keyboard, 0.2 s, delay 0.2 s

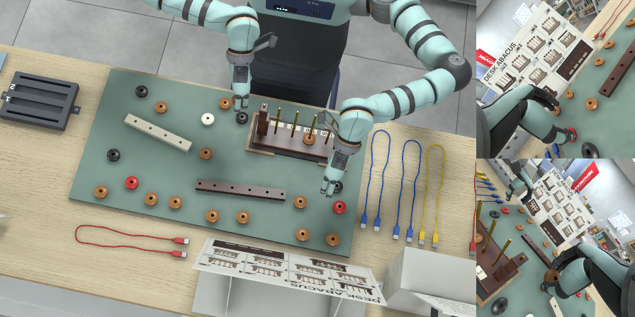R 56 1531 830, 0 100 0, -6 0 -100, 24, tips 13 20 104, 18 54 105, 3 59 105. L 273 1600 645, 0 100 1, 31 -1 95, 49, tips 13 -8 105, 18 -70 106, 3 -70 105. Base. Camera 2583, 3 92 40, 100 -3 0

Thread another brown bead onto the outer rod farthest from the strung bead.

R> d36 r1 s4 x15 L> d7 f26 s37 e1
